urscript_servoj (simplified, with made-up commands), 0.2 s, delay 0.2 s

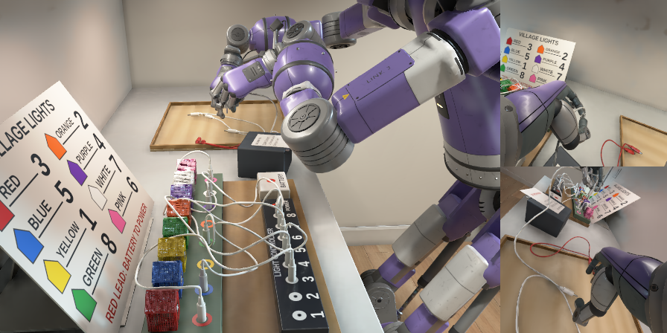R joints 49 68 -24 81 -76 71 111, 464 -401 60, 0 0 -100, 46 89 0, 35, tips 15 12 111, 15 81 112, 7 44 74, -10 40 66. L joints 80 4 -75 114 2 -105 128, 470 -144 173, 38 -55 -74, -82 -57 0, 0, tips 16 -35 106, 19 -56 109, 6 -45 63, -10 -43 56. Torso joints 424. Base. Camera 464 893 465, -4 -92 -40, -100 5 -1
right: servoj([0.8635, 1.1839, -0.4199, 1.4193, -1.3259, 1.2442, 1.9434])
right: rq_move(162)
right: set_thumb([0.015, 0.012, 0.111])
right: set_index([0.015, 0.081, 0.112])
right: set_middle([0.007, 0.044, 0.074])
right: set_ring([-0.010, 0.040, 0.066])
left: servoj([1.3906, 0.0613, -1.3046, 1.9969, 0.0390, -1.8393, 2.2296])
left: rq_move(254)
left: set_thumb([0.016, -0.035, 0.106])
left: set_index([0.019, -0.056, 0.109])
left: set_middle([0.006, -0.045, 0.063])
left: set_ring([-0.010, -0.043, 0.056])
set_torso([0.424])
set_base([0.000, 0.000, 0.0000])

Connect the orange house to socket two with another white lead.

right: servoj([0.8656, 1.1402, -0.4419, 1.3616, -1.3412, 1.2480, 1.8787])
right: rq_move(220)
right: set_thumb([0.017, 0.028, 0.106])
right: set_index([0.017, 0.066, 0.107])
right: set_middle([0.007, 0.044, 0.073])
left: set_thumb([0.020, -0.057, 0.092])
left: set_index([0.023, -0.035, 0.093])
